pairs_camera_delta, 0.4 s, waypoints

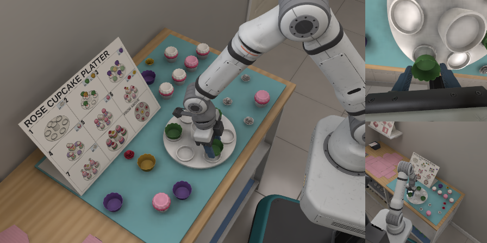R 99 78 1209, 26 64 72, 32 -77 56, 56. Camera 1096, -1 -60 -80

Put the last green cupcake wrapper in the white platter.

position x=-3 y=+15 z=+19 rotation rx=+0.2 ry=-0.4 rz=-0.2 grip=-3
